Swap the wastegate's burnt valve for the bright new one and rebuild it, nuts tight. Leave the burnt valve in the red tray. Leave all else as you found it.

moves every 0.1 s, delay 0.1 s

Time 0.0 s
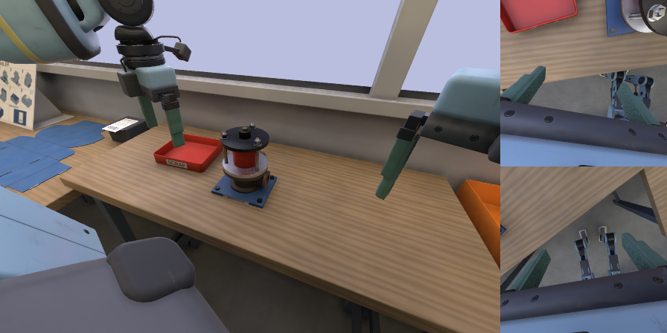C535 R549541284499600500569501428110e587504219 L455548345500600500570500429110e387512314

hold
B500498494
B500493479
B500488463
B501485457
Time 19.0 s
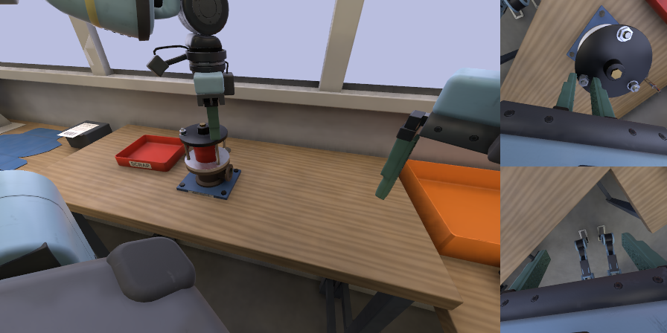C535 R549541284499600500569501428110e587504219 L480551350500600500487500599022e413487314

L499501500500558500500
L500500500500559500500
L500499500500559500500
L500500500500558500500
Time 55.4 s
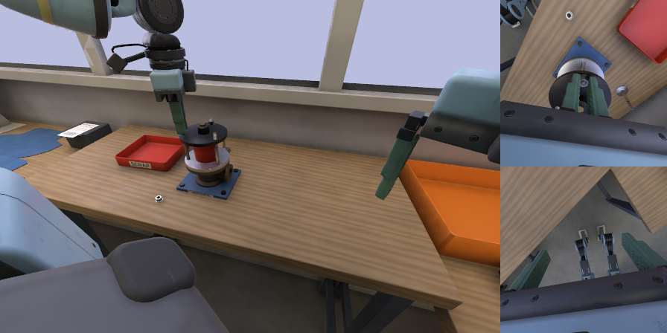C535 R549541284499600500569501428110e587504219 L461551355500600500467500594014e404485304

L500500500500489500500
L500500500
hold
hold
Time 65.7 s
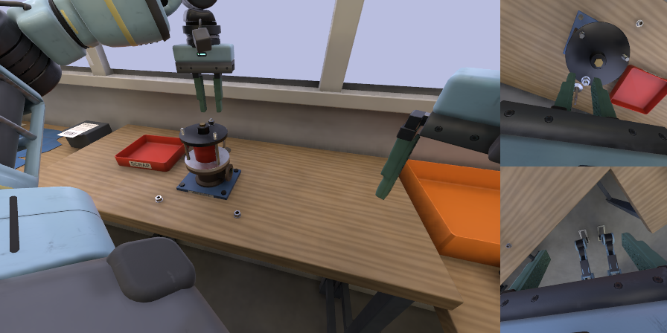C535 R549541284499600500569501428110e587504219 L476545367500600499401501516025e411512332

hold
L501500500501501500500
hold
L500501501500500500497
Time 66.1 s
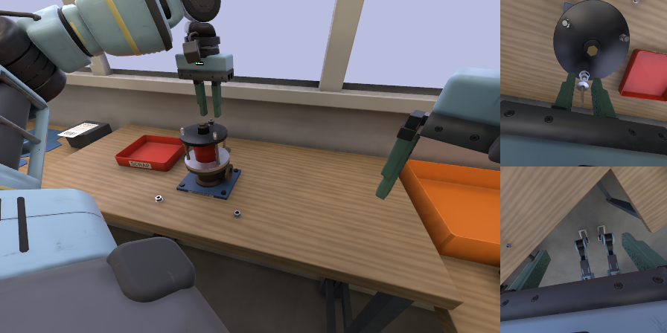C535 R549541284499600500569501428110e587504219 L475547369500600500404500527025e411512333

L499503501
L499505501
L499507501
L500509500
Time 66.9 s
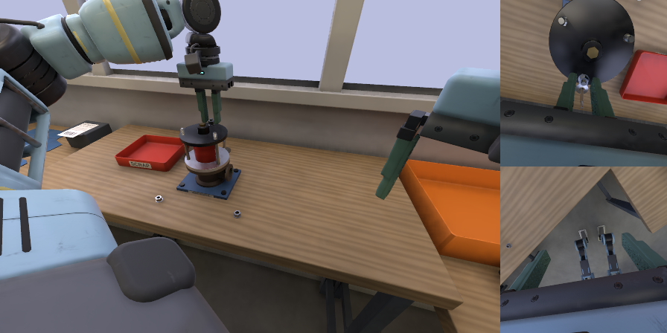C535 R549541284499600500569501428110e587504219 L475552369500600500403500526014e410515333

hold
L500501500500496500500
L500501500500475500500
L500501500500453500500e500500500
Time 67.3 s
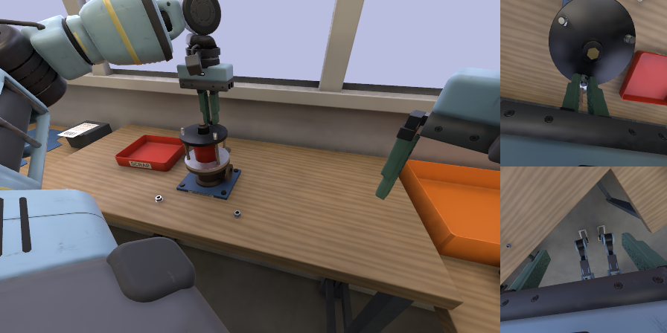C535 R549541284499600500569501428110e587504219 L475552370500600500402500519012e410514333

L500501500500443500500
L500501500500441500500
L500501500500441500500
L500501500500441500500
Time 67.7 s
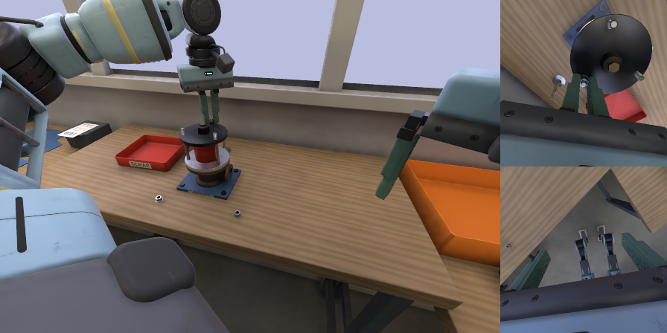C535 R549541284499600500569501428110e587504219 L475552370500600500421500438012e410513332

L500501500500441500500
L500500500500442500500
L500500500500442500500
L500500500500441500500
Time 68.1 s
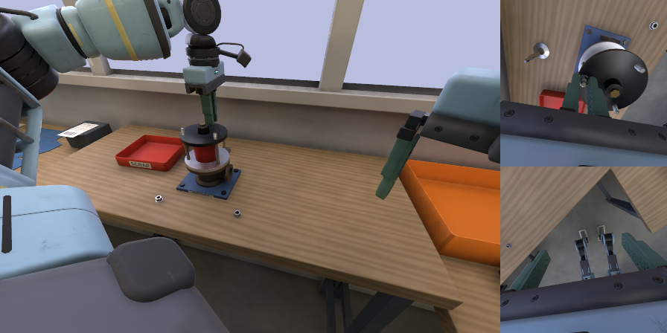C535 R549541284499600500569501428110e587504219 L475552369500600500499500400012e410510331

L499500500500441500500e500496498
L499500500500441500500
L499500500500441500500
L499500501500441500500
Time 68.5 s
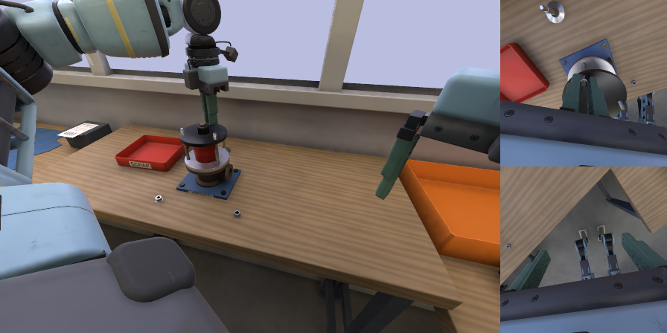C535 R549541284499600500569501428110e587504219 L475552369500600500578500437012e410507329

L499500501500441500500
L499500501501441500500
L499500501501441500500
L499500501500441500500
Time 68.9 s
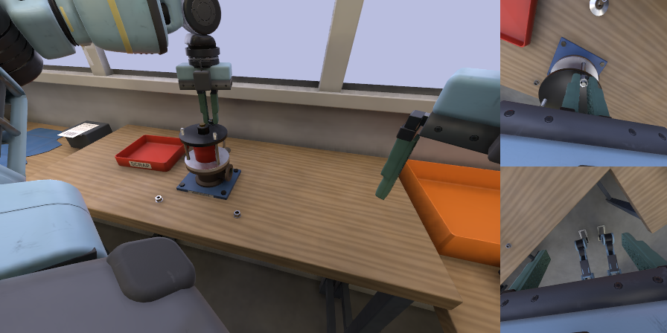C535 R549541284499600500569501428110e587504219 L475552370500600500598500522012e411502327

L499500501500441500500
L499500501500441500500
L499500501500441500500
L499500501500443501500
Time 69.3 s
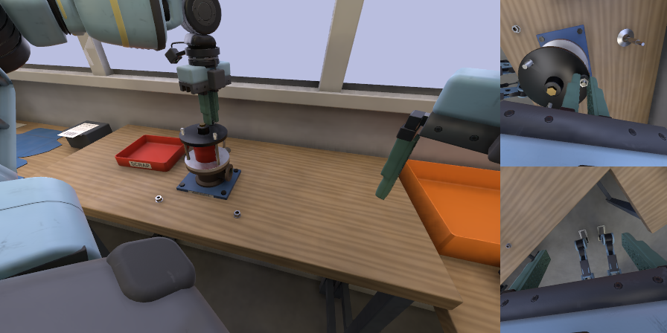C535 R549541284499600500569501428110e587504219 L475552370500600500544500590012e413497324

L499500501500451501500
L499500501501461500510
L499500501501478500500
L499500500500493500500
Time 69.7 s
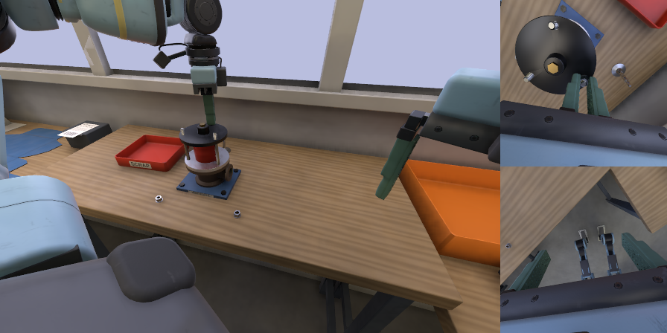C535 R549541284499600500569501428110e587504219 L474552370500600500478500598022e415492321

hold
hold
hold
L500500500500525501500
L500500500500550501500
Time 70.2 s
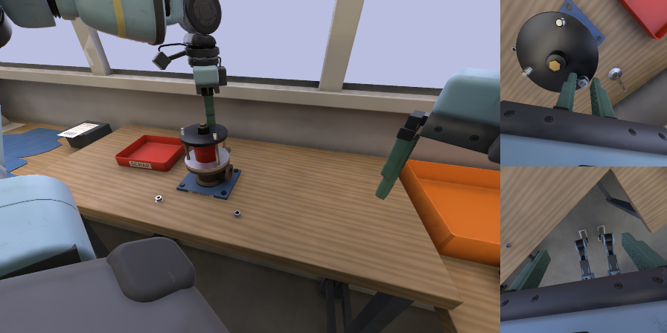C535 R549541284499600500569501428110e587504219 L474552370500600500481500598022e415493322

L500500501500558500500
L500500500500558500500
L500500499500559500500
L501500500499559500500
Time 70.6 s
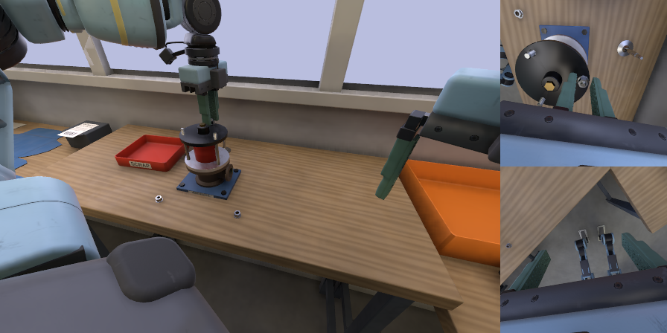C535 R549541284499600500569501428110e587504219 L475552369500600501563500577022e411500325

L500500500499559501500
L500501500500559501500
L500501500500558500500
L500500500500558500500
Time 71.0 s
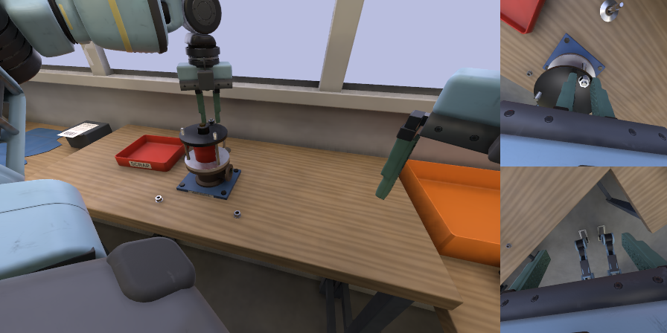C535 R549541284499600500569501428110e587504219 L475552370499600500600501498022e410505328

L500500500500559500500
L501500500500559500500
L501500500499559500500
L500500500500559501500
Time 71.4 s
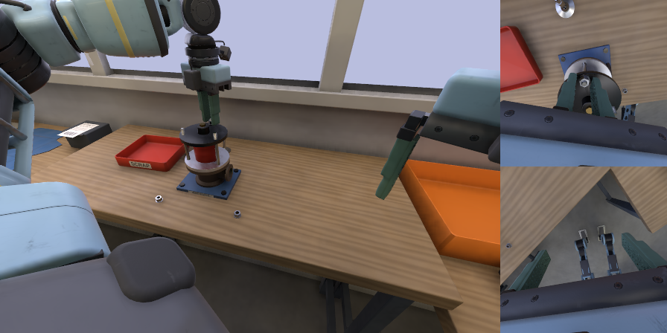C535 R549541284499600500569501428110e587504219 L475552370500600500561500421022e410509330

L500500500500559500500
L500500499500558500500
L500500500500558500500
L500500500500559500500
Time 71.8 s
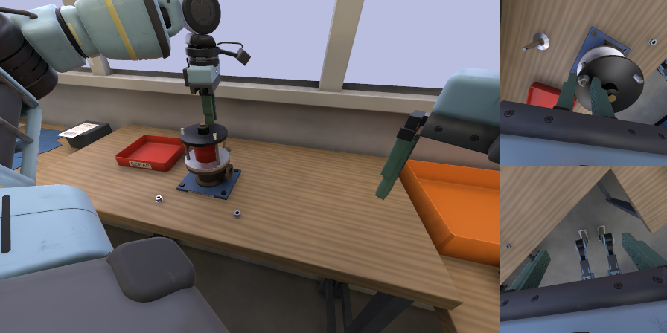C535 R549541284499600500569501428110e587504219 L475552369500600500476500403022e410512332

L500500500500559500500
L500501500500559501500
L501500500500559500500
L501500500500558500500
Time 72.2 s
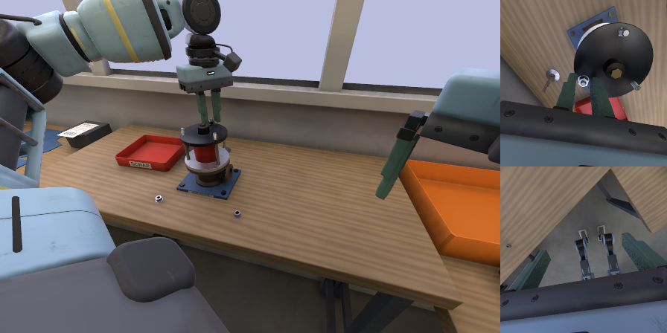C535 R549541284499600500569501428110e587504219 L475552369499600500409499458022e410514333

L500500500500555500500
L500500500500549500478
L500500500500530500500
L500501500500507500500
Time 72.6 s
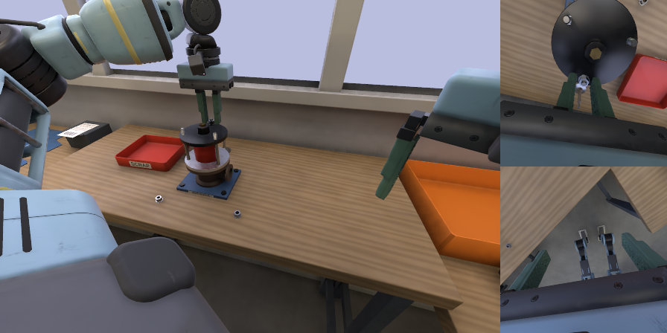C535 R549541284499600500569501428110e587504219 L475552370500600500406500533016e410515333

L500500500500477500500e500502501
L500500500500452500500
L500500500500443500500
L500500500500442500500
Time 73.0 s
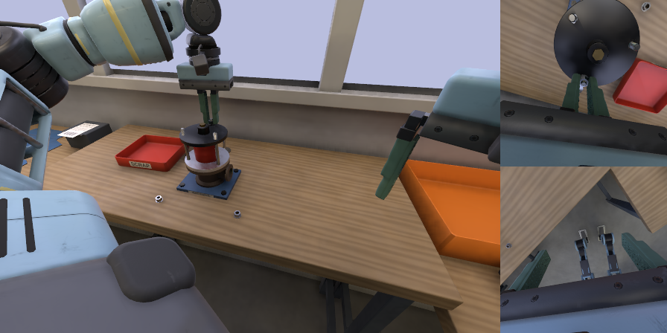C535 R549541284499600500569501428110e587504219 L475552370499600500401500489012e410514333

L500500500500441500500
L500500500500441500500
L500500500501441500500
L500500500501441500500
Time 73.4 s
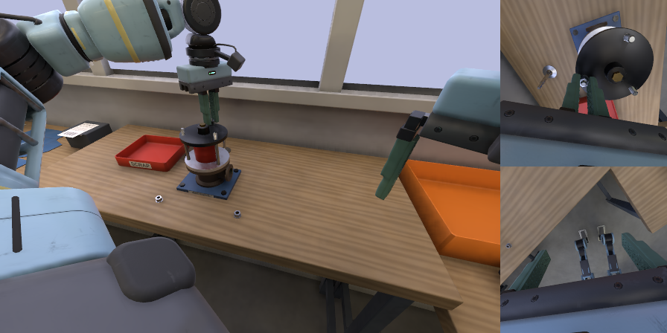C535 R549541284499600500569501428110e587504219 L475552370500600500446500416012e410512332

L500500500500441500500
L500500500500441500500e501496498
L500500500500441500500
L500500500500441500500
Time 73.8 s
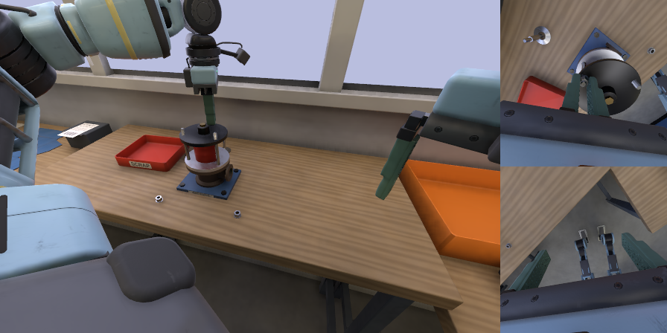C535 R549540284499600500569501428110e587504219 L475551369499600500533500405012e410509330

L500500500500441500500
L500500500500441500500
L500500500501442500500
L500500500501442500500
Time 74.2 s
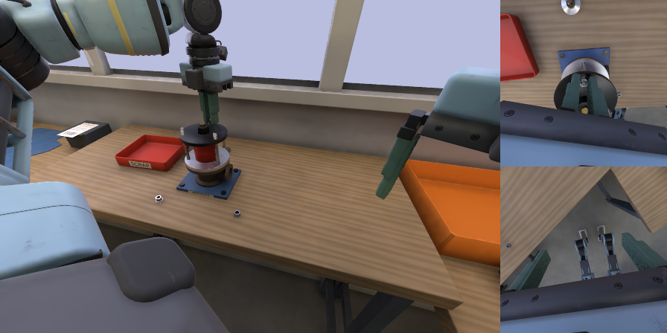C535 R549540284499600500569501428110e587504219 L475551369499600500594501467012e411505328

L500499500500441499500
L500499500500441499500
L500499500500441500500
L500499500500441500500
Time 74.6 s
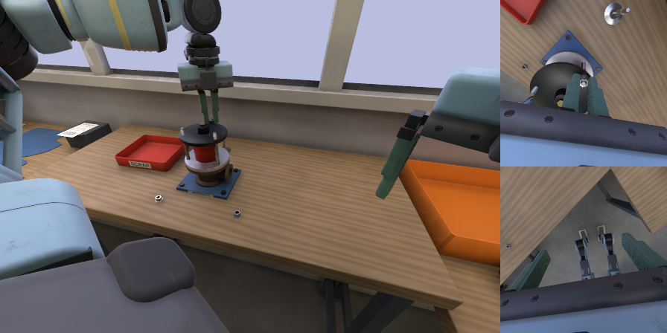C535 R549540284499600500569501428110e587504219 L475551369500600500585500553012e412500326

L500499500501441500500e504489494
L500499500501442500500
L500499500500442500500
L500499500500445500500
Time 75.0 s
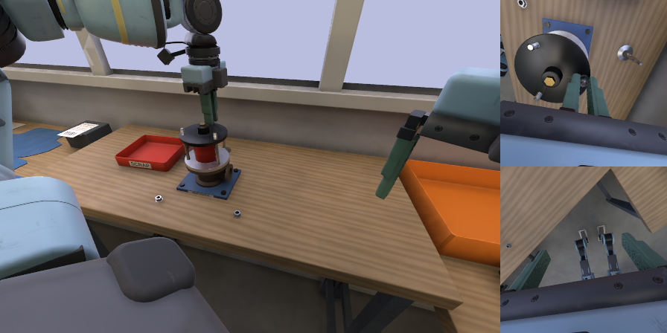C535 R549540284499600500569501428110e587504219 L475551369500600500512500599012e414495322

L500499500500464500500
L500499500500486500510
L500499500500497500500
hold
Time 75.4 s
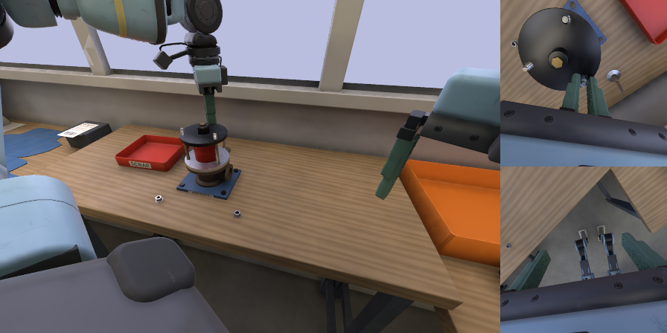C535 R549541284499600500569501428110e587504219 L475551369500600500468500595018e415492321

L500500500500500500500
hold
hold
L500501500500525500500
L500500500500550500500
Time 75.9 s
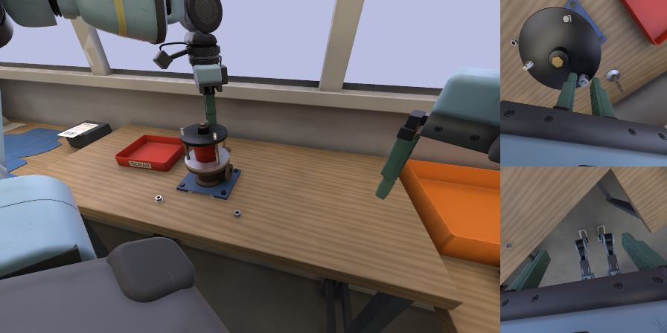C535 R549541284499600500569501428110e587504219 L475551370500600500483500599022e415493322

L499500500500558500500
L499500500500558501500
L500501500500559501500
L501500500500559500500
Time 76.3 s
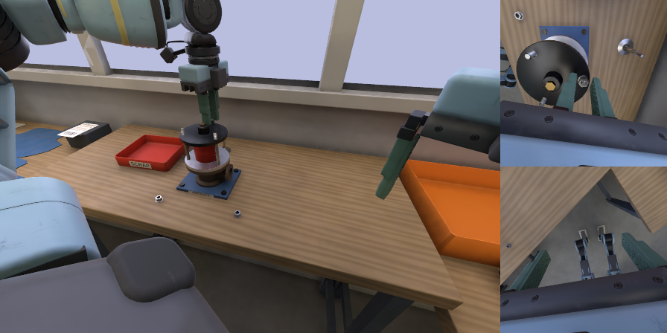C535 R549540284499600500569501428110e587504219 L475551370499600500566500575022e412500326

L500500500499558500500
L500500500499558500500
L500501500500559500500
L500501500500559500500
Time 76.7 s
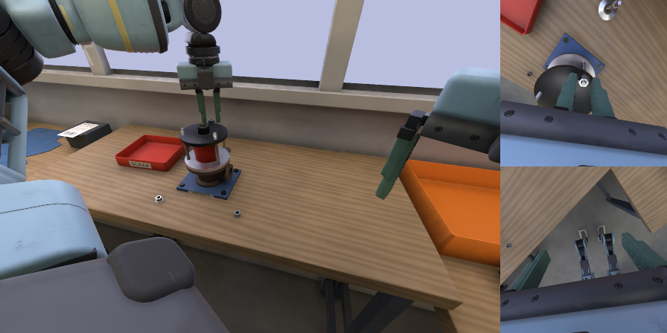C535 R549541284499600500569501428110e587504219 L475551370500600500600500496022e410505328

L500500499500559501500
L500500500500559500500
L500500500500559500500
L500500500500558500500
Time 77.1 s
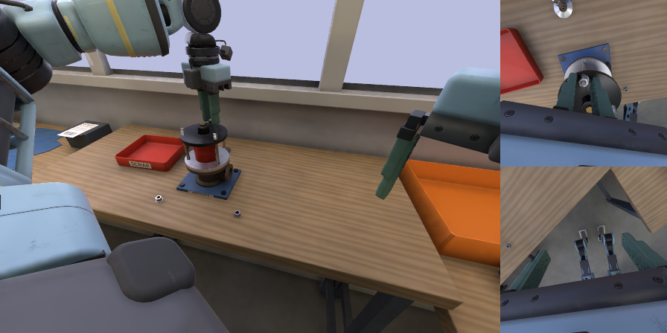C535 R549541284499600500569501428110e587504219 L475551369500600500559500419022e410509330

L500500500500558500500
L500500500500559501500
L500500500500559501500
L501500500500559500500
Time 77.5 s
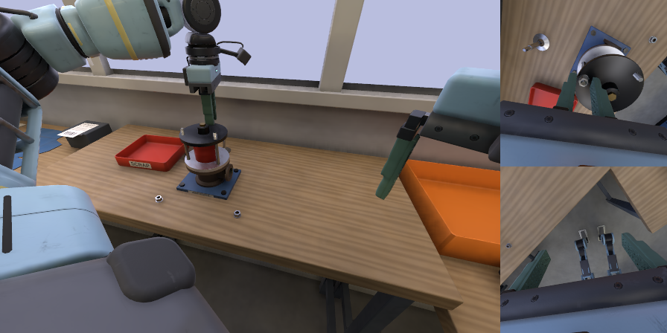C535 R549541284499600500569501428110e587504219 L475551369499600500473500404022e410511332

L500500500500559500500
L500501500500559500500
L500500500500559500500
L500500500500557500500
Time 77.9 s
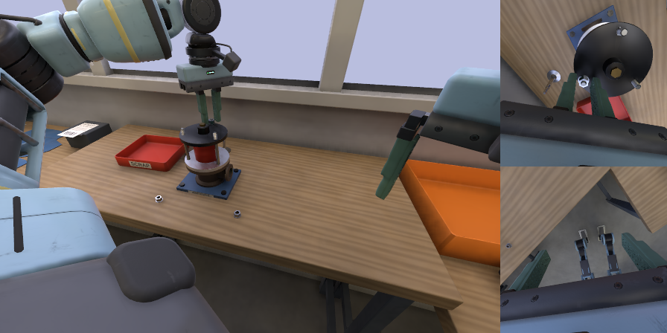C535 R549541284499600500569501428110e587504219 L475551369500600500408500461022e410514333

L500500500500550500500
L500500500500541500478
L500500500500524500500
L500500500500504500500
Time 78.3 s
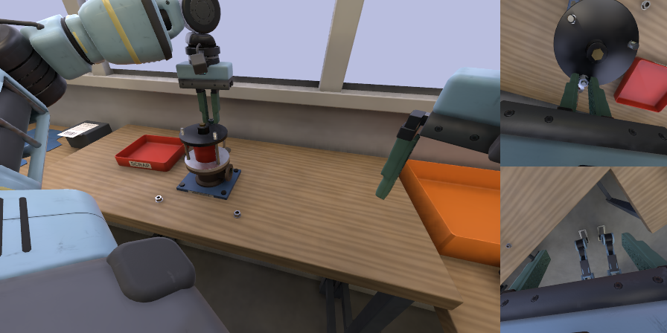C535 R549541284499600500569501428110e587504219 L475551369500600500402500520013e410515333

L500500500500476500500
L500500500500453500500e501499500
L500500500500443500500
L500500500500441500500
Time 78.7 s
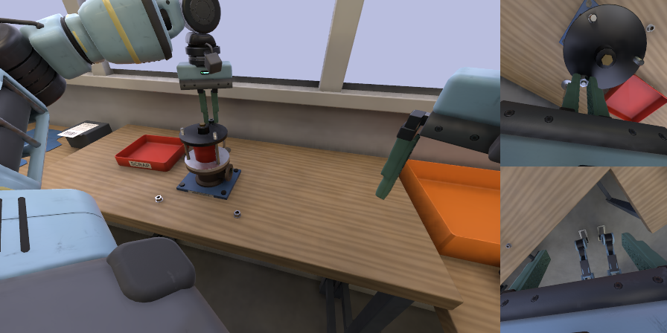C535 R549540284499600500569501428110e587504219 L475551369500600500407500462012e410514333

L500500500500441500500
L500500500500441500500
L500500500500441500500
L500500500500441500500
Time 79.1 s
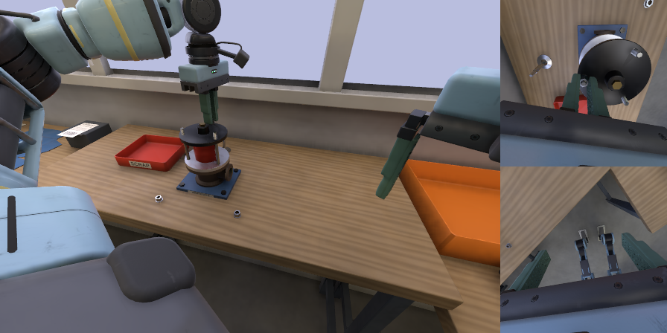C535 R549540284499600500569501428110e587504219 L475551369500600500472500404012e410511331

L500500500500441500500
L500500500500441500500e500496498
L500500500500442500500
L500500500500442500500
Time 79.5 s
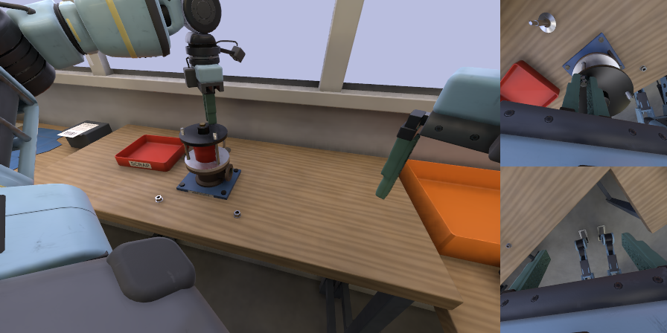C535 R549540284499600500569501428110e587504219 L475551369500600500557500418012e410509330

L500500500501441500500
L500500500501441500500
L500500500500441500500
L500500500500441500500
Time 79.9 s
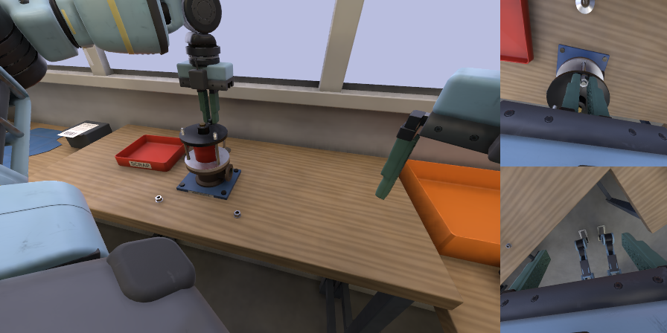C535 R549541284499600500569501428110e587504219 L475551369499600500600501494012e411504328

L500500500500441500500
L500500500500441500500
L500500500501441500500
L500500500501442500500
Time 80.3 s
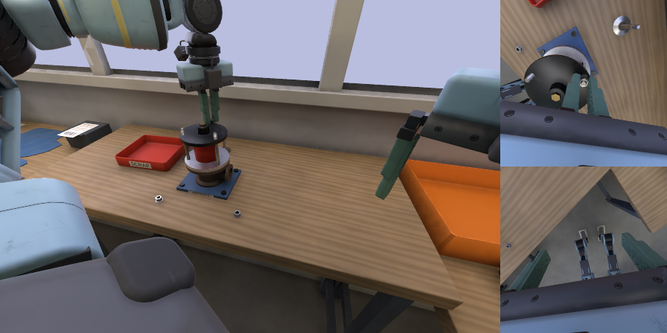C535 R549541284499600500569501428110e587504219 L475551369499600500567500575012e412499325

L500500500500442500500
L500500500500442499500
L500499500501449499500
L500499500500459500510
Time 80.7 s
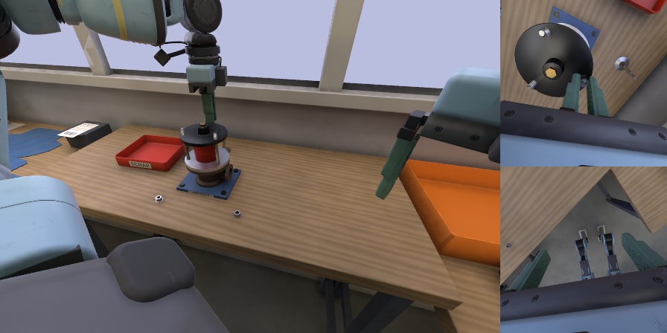C535 R549541284499600500569501428110e587504219 L475551369500600500488500599012e415493321

L500499500500476500500
hold
hold
hold
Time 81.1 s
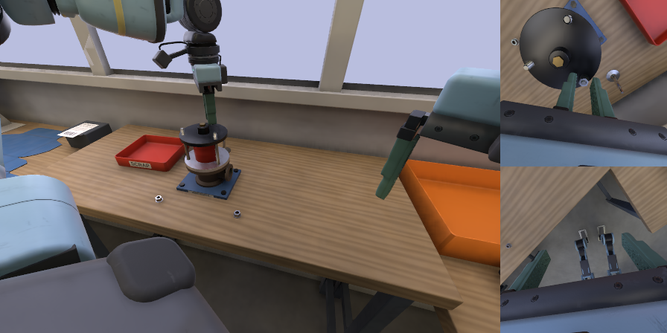C535 R549541284499600500569501428110e587504219 L475551369500600500468500595022e416492320

hold
L500501500500525501500
L500501500500550501500
L500500500500558500500
L500500500500558500500
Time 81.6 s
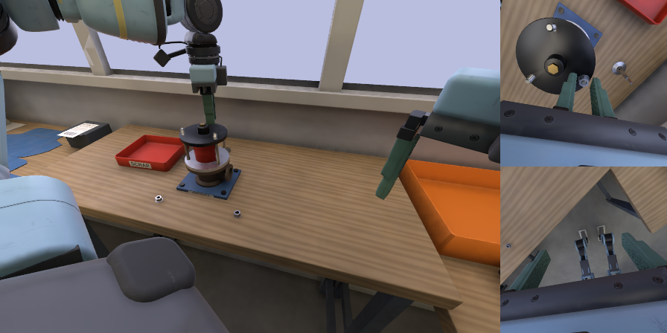C535 R549541284499600500569501428110e587504219 L475551369499600500516500599022e413496323

L500500500499559500500
L500500500499559501500
L500500500500559500500
L500501500500559500500
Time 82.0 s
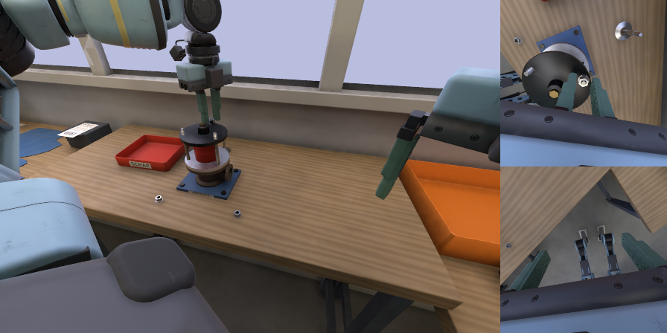C535 R549541284499600500569501428110e587504219 L475551369499600500587501549022e411503327

L500500500500558500500
L500500500500558500500
L500500500500559500500
L500501500500559501500
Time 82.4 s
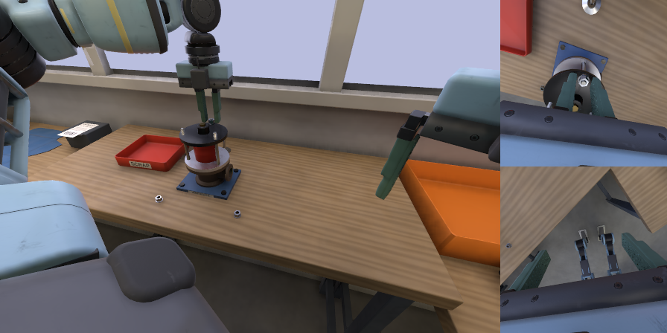C535 R549541284499600500569501428110e587504219 L475551369500600500593500463022e410507329

L500500500500559501500
L500500500500559500500
L501500500500559500500
L500500500500559501500
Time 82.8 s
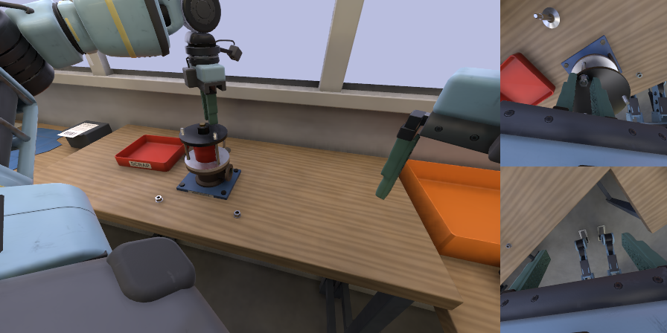C535 R549541284499600500569501428110e587504219 L475551370500600500529500404022e410510331

L500500500500558500500
L500500500500558500500
L500500500500559500500
L500500500500559501500
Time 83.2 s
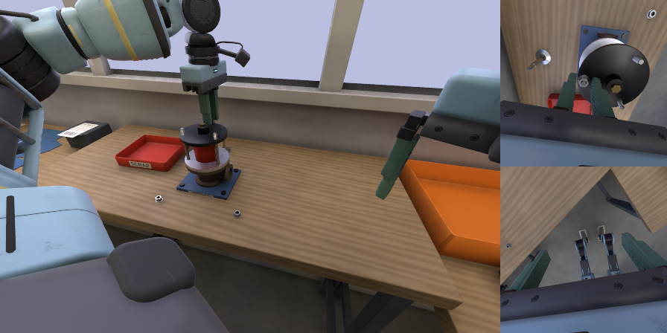C535 R549541284499600500569501428110e587504219 L475551369500600501443500418022e410512332

L500501500500559501500
L501501500500558500500
L500500500499557500500e500509504
L500500500500552500478
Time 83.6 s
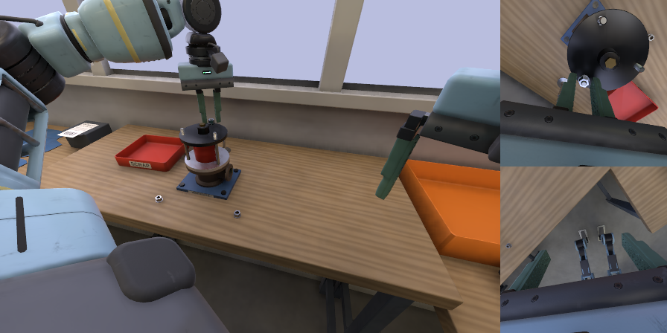C535 R549541284499600500569501428110e587504219 L475551370500600500400500493022e410515333

L500500500500532500500
L500500500500507500500
L500500500500477500500
L500499500500453500500
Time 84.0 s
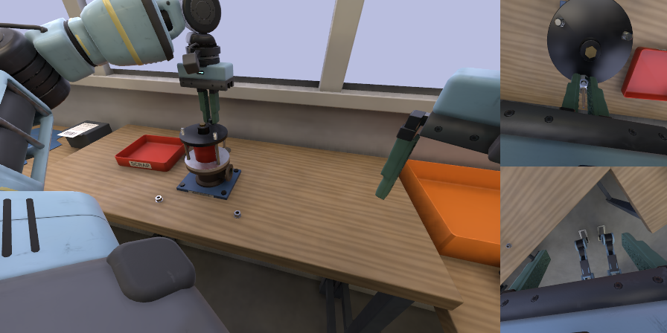C535 R549541284499600500569501428110e587504219 L475551370500600500403500525012e410516334

L500499500500443500500
L500499500500441500500
L500499500500441500500
L500499500501441500500
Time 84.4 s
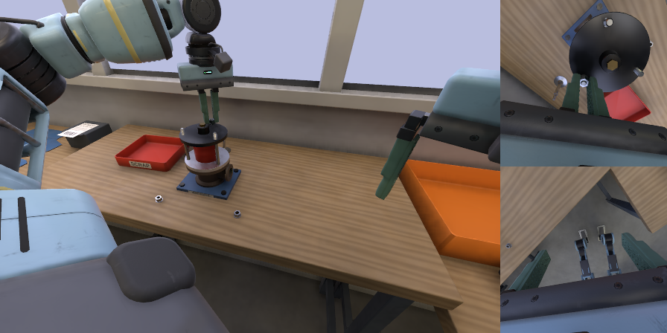C535 R549541284499600500569501428110e587504219 L475551370500600500418500443012e410513332

L500499500501441500500
L500499500500442500500
L500499500500442500500e501495498
L500499500500441500500
